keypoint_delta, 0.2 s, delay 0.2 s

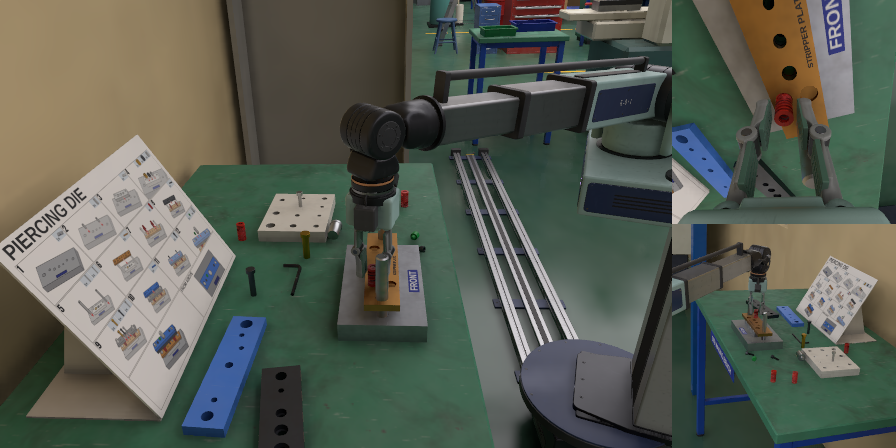R 41 460 724, 0 100 0, 94 0 -33, 25. Base. Camera 556, -2 46 89, 100 4 0

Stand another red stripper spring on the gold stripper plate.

R491460509
